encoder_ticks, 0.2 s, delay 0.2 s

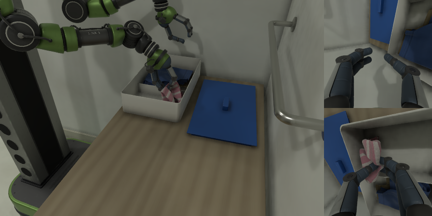R joints -48 15 70 -52 -52 -113, 529 128 95, 29 -1 -96, -96 -2 -29, 0, tips 0 -7 143, 12 4 146, -12 6 146. L joints 22 -2 113 3 -104 -19, 533 358 221, 74 2 -67, -67 -2 -74, 27, tips 0 22 145, 12 -21 146, -12 -22 146. Torso joints 690. Base. Camera 785 -626 574, -28 76 -58, 94 34 -1
1503,2218,2839,1462,1456,767,0,0,-7,143,12,4,146,-12,6,146,2297,2027,3333,2082,868,1827,27,0,22,145,12,-21,146,-12,-22,146,690,0,0,2048

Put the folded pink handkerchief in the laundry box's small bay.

1483,2204,2828,1422,1454,811,0,0,23,123,12,-22,130,-12,-20,131,2297,2027,3333,2082,868,1827,26,0,22,145,12,-21,147,-12,-21,146,690,0,0,2048
